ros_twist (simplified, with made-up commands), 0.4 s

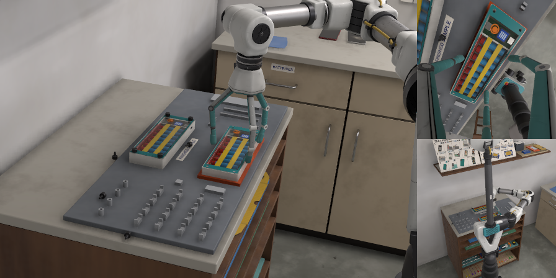R 469 -244 49, 0 0 -100, -100 -4 0, 120, tips 0 -67 199, 57 33 200, -57 33 200. Base. Camera 109 1169 757, 27 -86 -43, -94 -33 7

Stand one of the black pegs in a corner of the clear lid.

twist: {linear: {x: -0.001, y: 0.001, z: 0.028}, angular: {x: 0.00, y: 0.00, z: 0.00}}
gripper: {position: 0.121}
thumb: {thumb_x: 0.000, thumb_y: 0.000, thumb_z: 0.000}
index: {index_x: 0.000, index_y: 0.000, index_z: 0.000}
middle: {middle_x: 0.000, middle_y: 0.000, middle_z: 0.000}
cmd_vel: {linear: {x: 0.000, y: 0.000}, angular: {z: 0.000}}
